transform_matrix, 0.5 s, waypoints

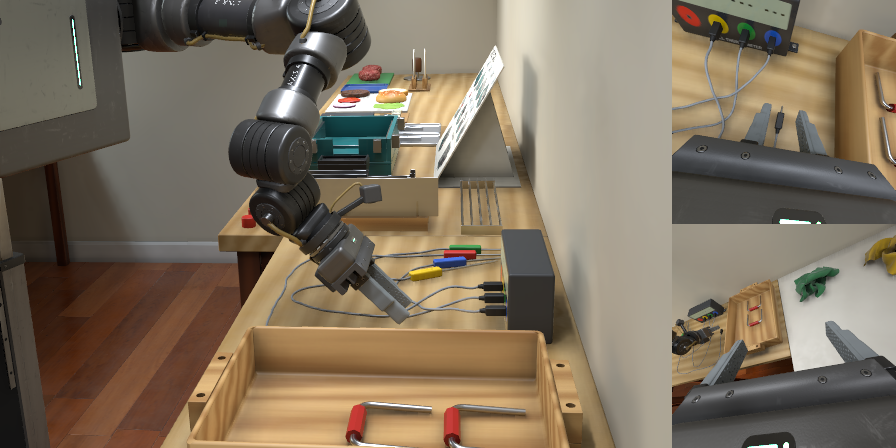R 477 -434 324, 72 39 -58, 35 -92 -18, 110. L 599 139 55, 67 25 -71, 35 -94 0, 36. Camera 1069 -875 513, -46 84 -29, 88 47 -4
right matrix: 0.603 0.346 0.718 0.477 0.068 -0.920 0.386 -0.434 0.795 -0.184 -0.578 0.324; gripper: 0.110
left matrix: 0.661 0.347 0.665 0.599 0.245 -0.938 0.246 0.139 0.709 0.001 -0.705 0.055; gripper: 0.036

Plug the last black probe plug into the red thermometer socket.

right matrix: 0.603 0.346 0.719 0.477 0.068 -0.920 0.386 -0.434 0.795 -0.184 -0.578 0.324
left matrix: 0.662 0.346 0.665 0.599 0.245 -0.938 0.244 0.138 0.708 0.001 -0.706 0.054
